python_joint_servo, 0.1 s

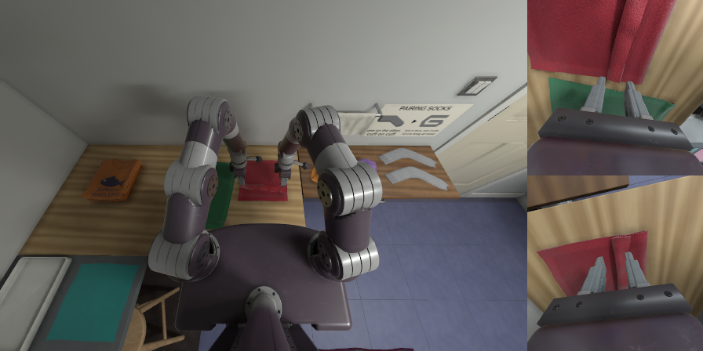R joints -14 39 36 83 0 27 -76, 425 -97 886, -9 -2 -100, -100 1 9, 36. L joints -12 58 0 105 1 23 101, 431 108 883, -10 1 -99, -99 0 10, 36. Torso joints 792. Base. Head 0 60. Camera 10 0 1654, 50 0 -87, 0 -100 0
right.servo_j([-0.246, 0.689, 0.622, 1.455, 0.002, 0.466, -1.320])
right.gripper.move(0.036)
left.servo_j([-0.211, 1.020, 0.000, 1.826, 0.018, 0.400, 1.764])
left.gripper.move(0.036)
torso.move(0.792)
base.move(0.000, 0.000, 0.000)
head.move(0.000, 1.049)

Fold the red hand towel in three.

right.servo_j([-0.247, 0.676, 0.623, 1.464, -0.001, 0.462, -1.316])
left.servo_j([-0.212, 1.010, 0.001, 1.835, 0.018, 0.392, 1.764])
